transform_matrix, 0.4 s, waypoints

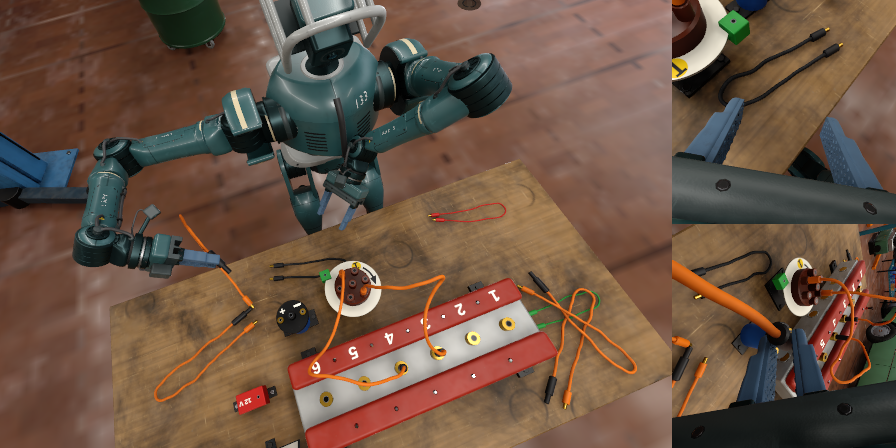R 344 -380 1073, 21 75 -63, 19 60 78, 15. L 272 -85 930, 39 -59 -71, -87 -50 -5, 69. Base. Camera 662 -157 1711, -43 9 -90, 34 94 -7
right matrix: -0.958 0.190 0.214 0.344 0.285 0.598 0.749 -0.380 0.015 0.779 -0.627 1.073; gripper: 0.015
left matrix: 0.320 -0.865 0.386 0.272 -0.632 -0.498 -0.593 -0.085 0.706 -0.054 -0.706 0.930; gripper: 0.069
base: 0.000 0.000 0.000

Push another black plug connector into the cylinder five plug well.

right matrix: -0.779 0.582 0.234 0.352 0.545 0.443 0.712 -0.361 0.311 0.682 -0.663 1.123; gripper: 0.000
left matrix: 0.320 -0.864 0.387 0.272 -0.630 -0.500 -0.594 -0.085 0.707 -0.054 -0.705 0.930
